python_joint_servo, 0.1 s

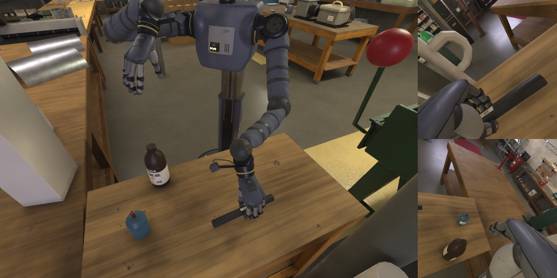R joints 93 28 -70 101 -119 98 -114, 568 -73 417, 0 0 -100, 100 0 0, 96, tips 15 -12 123, 21 106 124, 4 106 125, -13 107 122, -28 104 102. L joints 37 19 -28 66 -2 -74 65, 671 308 52, 4 -1 -100, -71 -70 -2, 21, tips 16 -26 125, 21 -63 126, 4 -62 126, -13 -62 121, -27 -59 109. Torso joints 861. Camera 1035 340 699, -68 -31 -67, -40 92 -2
right.servo_j([1.616, 0.489, -1.216, 1.771, -2.077, 1.706, -1.992])
right.gripper.move(0.096)
right.move_thumb(0.015, -0.012, 0.123)
right.move_index(0.021, 0.106, 0.124)
right.move_middle(0.004, 0.106, 0.125)
right.move_ring(-0.013, 0.107, 0.122)
right.move_little(-0.028, 0.104, 0.102)
left.servo_j([0.651, 0.332, -0.496, 1.147, -0.034, -1.284, 1.136])
left.gripper.move(0.021)
left.move_thumb(0.016, -0.026, 0.125)
left.move_index(0.021, -0.063, 0.126)
left.move_middle(0.004, -0.062, 0.126)
left.move_ring(-0.013, -0.062, 0.121)
left.move_little(-0.027, -0.059, 0.109)
torso.move(0.861)

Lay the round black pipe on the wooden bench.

right.servo_j([1.615, 0.491, -1.216, 1.774, -2.078, 1.707, -1.990])
left.servo_j([0.514, 0.385, -0.491, 1.399, -0.041, -1.401, 1.176])
left.gripper.move(0.006)
left.move_thumb(0.015, -0.048, 0.118)
left.move_index(0.020, -0.050, 0.122)
left.move_middle(0.004, -0.056, 0.123)
left.move_ring(-0.012, -0.060, 0.120)
